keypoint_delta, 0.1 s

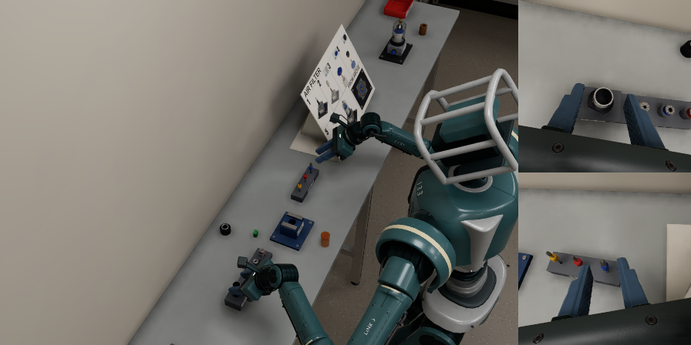R 134 1443 1397, -73 68 7, 8 0 100, 30. L -121 1456 925, -59 71 38, 53 -1 85, 48. Base. Camera 1549, -3 74 68, 100 5 0

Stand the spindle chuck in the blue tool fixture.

R500500500 L492518504500499501500499501 B500500500
